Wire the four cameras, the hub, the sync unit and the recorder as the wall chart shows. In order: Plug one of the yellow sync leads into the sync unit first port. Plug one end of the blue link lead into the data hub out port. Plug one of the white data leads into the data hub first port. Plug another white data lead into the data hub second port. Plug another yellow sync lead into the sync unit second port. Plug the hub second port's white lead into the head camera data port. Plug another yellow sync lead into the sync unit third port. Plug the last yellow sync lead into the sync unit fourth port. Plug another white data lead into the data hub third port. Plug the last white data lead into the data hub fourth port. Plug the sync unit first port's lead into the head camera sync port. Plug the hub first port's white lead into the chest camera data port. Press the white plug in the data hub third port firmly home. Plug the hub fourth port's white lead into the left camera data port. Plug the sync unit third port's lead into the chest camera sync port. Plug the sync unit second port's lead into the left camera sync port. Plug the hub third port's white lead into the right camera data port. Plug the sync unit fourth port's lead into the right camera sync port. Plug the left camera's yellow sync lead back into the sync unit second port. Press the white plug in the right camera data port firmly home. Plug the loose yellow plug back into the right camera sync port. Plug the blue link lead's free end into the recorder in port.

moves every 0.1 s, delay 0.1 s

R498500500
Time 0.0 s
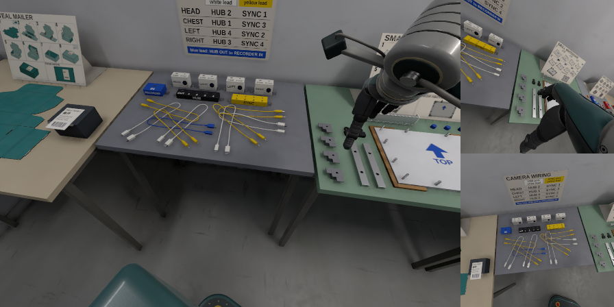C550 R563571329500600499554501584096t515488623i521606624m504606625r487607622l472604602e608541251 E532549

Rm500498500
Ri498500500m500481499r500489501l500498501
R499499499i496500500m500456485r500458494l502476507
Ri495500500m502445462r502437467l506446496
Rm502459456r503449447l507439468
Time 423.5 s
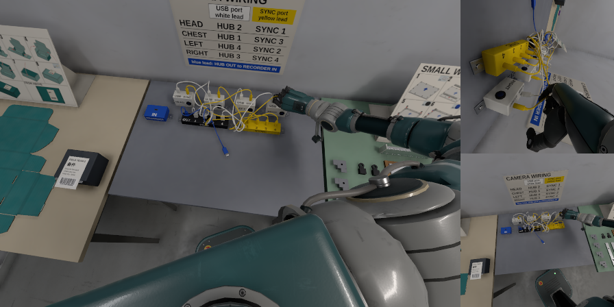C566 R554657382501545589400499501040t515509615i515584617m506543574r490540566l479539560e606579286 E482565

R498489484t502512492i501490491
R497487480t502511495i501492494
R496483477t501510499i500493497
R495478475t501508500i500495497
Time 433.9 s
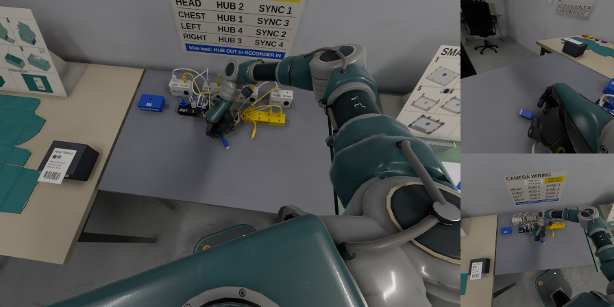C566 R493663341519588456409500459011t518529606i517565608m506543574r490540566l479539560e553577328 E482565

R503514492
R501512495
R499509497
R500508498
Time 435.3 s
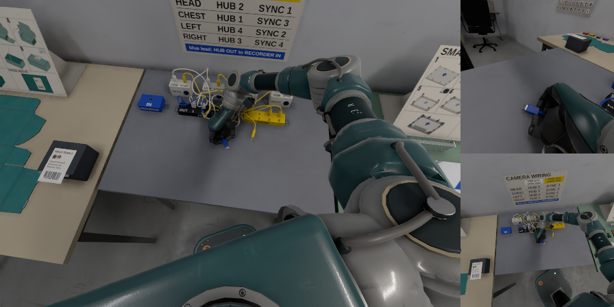C566 R494670339519588457408500460005t518532606i518562608m506543574r490540566l479539560e553582326 E482565

Rt500506498i501493497m500500497r500500497l501500497
R500501499t500507497i501492496
Rt500507497m500500497r500500497l501500497
Rt500507497m500500497r500500497l501500497
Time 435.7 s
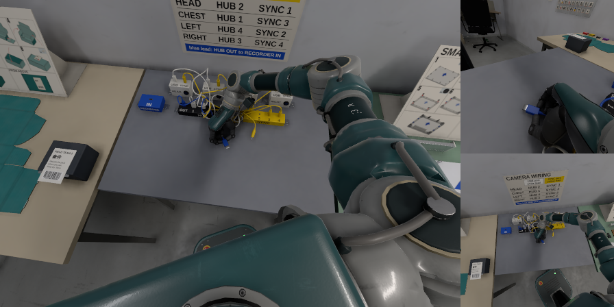C566 R494670339519588457408500460005t518532606i518560607m506543571r490540563l479539557e553582327 E482565

Rm500500497r500500497
Rm500500497r500500497l500500498
hold
R499499499m500500497r500501497l500501498
hold
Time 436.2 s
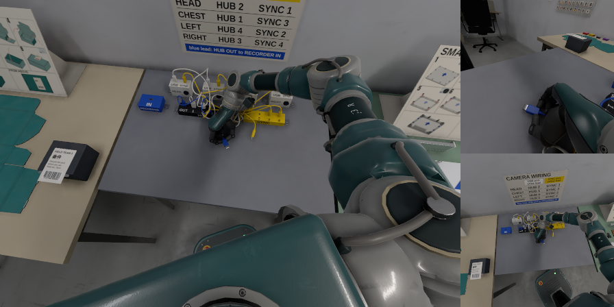C566 R494670339519588457408500460005t518532606i518560607m506543567r490540559l479539554e553582327 E482565

Ri501492497m500500497l500501498
R500500499
Rt500507497m500501498r499501499
Rt500505498i501494497m500501501r499501501l500500501
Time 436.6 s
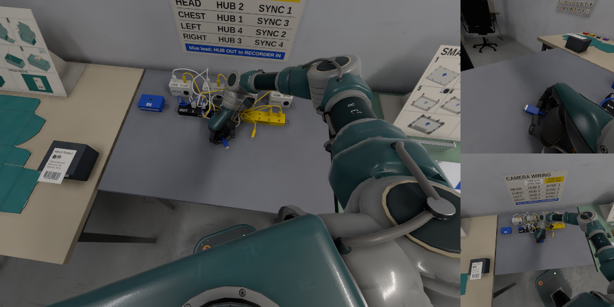C566 R494670339519588457408500460005t518533606i518560608m506544563r490541557l479540552e553582326 E482565

Rt499501499i500499498m500500506r500500504l500499503
Rt499497501i499504500m500499509r500499508l500499506
Rt499496501i499505500m500500509
Rt499495501i499505501m500500505
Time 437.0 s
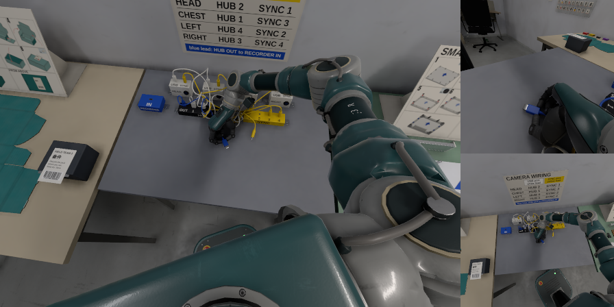C566 R494670339519588457408500460007t518531606i518564608m506543572r490540564l478539557e553582326 E482565

Rr500500502l500500502
Rt500496501i500502500m500500501
hold
R500499498l501500501
